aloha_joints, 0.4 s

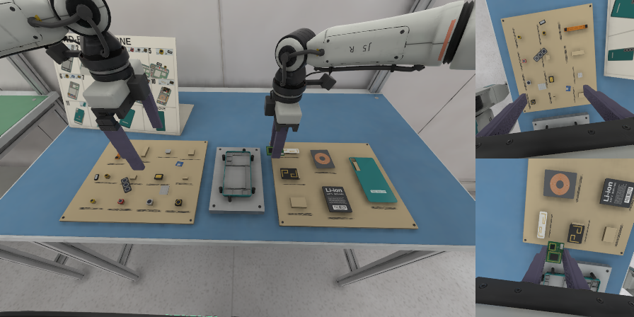R joints 109 16 -119 77 -66 72 -38, 529 -92 62, -1 0 -100, -100 -1 1, 35. L joints 103 47 -93 100 -80 95 -36, 465 228 137, 0 0 -100, 100 1 0, 128. Torso joints 382. Base. Head 2 50. Camera 147 3 459, 65 2 -76, 3 -100 0
[1.793, 0.821, -1.621, 1.744, -1.400, 1.659, -0.632, 1.00, 1.895, 0.276, -2.085, 1.341, -1.146, 1.259, -0.664, 0.27, 0.382, 0.000, 0.000, 0.000, 0.035, 0.865]

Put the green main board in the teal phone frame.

[1.793, 0.822, -1.621, 1.744, -1.400, 1.658, -0.632, 1.00, 1.870, 0.093, -2.033, 1.264, -1.131, 1.272, -0.546, 0.24, 0.382, 0.000, 0.000, 0.000, 0.035, 0.865]
